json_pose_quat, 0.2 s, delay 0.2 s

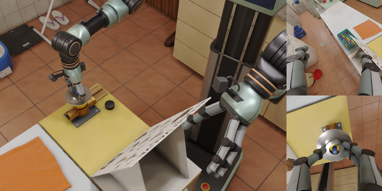R 437 -390 128, 0 0 -100, -39 -92 0, 39, tips 0 -28 145, 12 28 146, -12 28 147. L 590 152 485, 70 -28 -66, -60 -72 -34, 126, tips 0 75 145, 12 -74 147, -12 -74 147. Base. Camera 938 245 1036, -53 -36 -77, -57 82 1
{"right": {"position": [0.437, -0.390, 0.128], "rotation": [0.002, -0.980, 0.198, 0.003], "gripper": 0.039, "thumb": [0.000, -0.028, 0.145], "index": [0.012, 0.028, 0.146], "middle": [-0.012, 0.028, 0.147]}, "left": {"position": [0.590, 0.152, 0.485], "rotation": [0.019, -0.832, 0.372, -0.412], "gripper": 0.126, "thumb": [0.000, 0.075, 0.145], "index": [0.012, -0.074, 0.147], "middle": [-0.012, -0.074, 0.147]}, "base": [0.000, 0.000, 0.000]}

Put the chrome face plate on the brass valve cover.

{"right": {"position": [0.437, -0.389, 0.120], "gripper": 0.024, "thumb": [0.000, -0.013, 0.140], "index": [0.012, 0.015, 0.143], "middle": [-0.012, 0.016, 0.144]}}
